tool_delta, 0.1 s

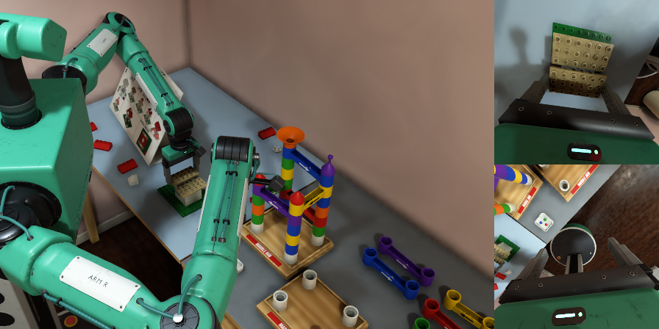R -14 866 792, 0 100 0, 8 0 -100, 110. L -187 1143 1276, 0 100 0, -79 0 -62, 95. Base. Camera 1234, 1 65 76, 100 -2 0

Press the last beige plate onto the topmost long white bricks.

R500500500500500500500 L499500503500500500489 B500500500
